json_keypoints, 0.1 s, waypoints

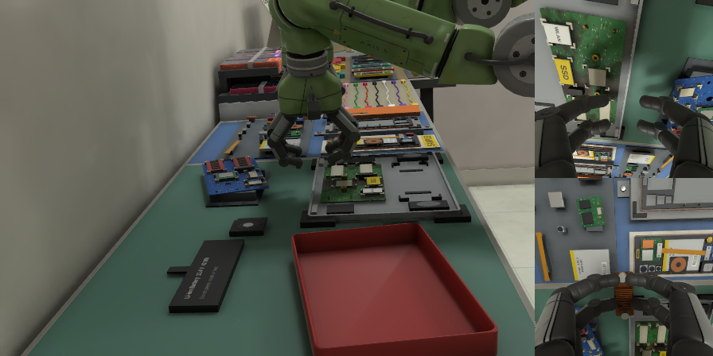R 484 -164 76, 0 -6 -100, -100 1 0, 6, tips 18 -12 130, 18 10 130, -18 16 130, -18 -16 130. L 473 45 44, 0 -23 -97, 100 8 -2, 37, tips 18 27 131, 18 -27 131, -18 -26 130, -18 26 130. Base. Camera 419 1044 324, 12 -95 -29, -99 -10 -8
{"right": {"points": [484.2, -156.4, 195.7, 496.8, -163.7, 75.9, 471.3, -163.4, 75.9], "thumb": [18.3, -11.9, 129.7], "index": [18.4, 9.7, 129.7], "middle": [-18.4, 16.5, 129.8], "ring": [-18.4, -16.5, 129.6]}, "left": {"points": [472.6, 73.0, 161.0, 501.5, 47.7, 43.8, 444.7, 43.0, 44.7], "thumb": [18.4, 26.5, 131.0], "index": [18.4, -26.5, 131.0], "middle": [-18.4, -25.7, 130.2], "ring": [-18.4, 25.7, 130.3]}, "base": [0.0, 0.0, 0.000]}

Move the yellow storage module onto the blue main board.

{"right": {"points": [484.1, -158.0, 195.9, 494.2, -163.7, 76.0, 474.2, -163.4, 76.0], "thumb": [18.4, 2.6, 119.0], "index": [18.4, -11.8, 113.0], "middle": [-18.4, -6.5, 115.7], "ring": [-18.4, 6.6, 115.1]}, "left": {"points": [408.4, 85.5, 159.5, 436.1, 58.9, 42.3, 379.0, 55.9, 43.4], "thumb": [18.4, 27.4, 130.1], "index": [18.4, -26.6, 131.0], "middle": [-18.4, -26.0, 130.3], "ring": [-18.4, 25.6, 130.1]}, "base": [-0.4, 0.4, 0.000]}
